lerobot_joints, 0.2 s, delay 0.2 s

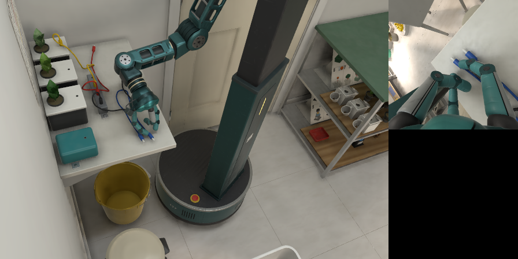R joints -69 15 73 69 -95 85, 49 401 33, -48 13 -87, 84 -22 -49, 30, tips 0 27 116, 19 11 152, -19 11 152. Torso joints 811. Base. Camera -451 998 1060, 30 -54 -79, -78 -61 12
{"j1.pos": -68.7, "j2.pos": 15.0, "j3.pos": 72.6, "j4.pos": 69.2, "j5.pos": -95.3, "j6.pos": 85.5, "grip.pos": 20, "thumb_x.pos": 0.0, "thumb_y.pos": 26.8, "thumb_z.pos": 115.7, "index_x.pos": 18.7, "index_y.pos": 10.8, "index_z.pos": 152.2, "middle_x.pos": -18.5, "middle_y.pos": 10.7, "middle_z.pos": 152.3, "t1.pos": 811.2, "forward.pos": 0.0, "left.pos": 0.0, "turn_left.pos": 0.0}

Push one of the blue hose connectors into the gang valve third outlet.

{"j1.pos": -70.4, "j2.pos": 15.2, "j3.pos": 69.6, "j4.pos": 69.4, "j5.pos": -92.6, "j6.pos": 83.4, "grip.pos": 20, "thumb_x.pos": 0.0, "thumb_y.pos": 26.9, "thumb_z.pos": 114.9, "index_x.pos": 18.3, "index_y.pos": 11.3, "index_z.pos": 152.1, "middle_x.pos": -18.5, "middle_y.pos": 10.4, "middle_z.pos": 152.3, "t1.pos": 811.2, "forward.pos": -0.1, "left.pos": 0.0, "turn_left.pos": 0.0}
